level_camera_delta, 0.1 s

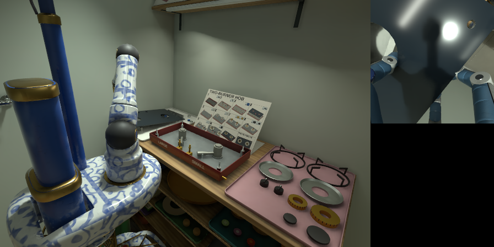R -369 466 1091, 2 100 3, -70 3 -72, 53, tips 0 -61 146, 15 17 142, -13 16 141. Base. Camera 527, 2 38 92, 100 -4 0

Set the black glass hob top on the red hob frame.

R491497489497500502485t500527498i491486494m507488495 B500500500
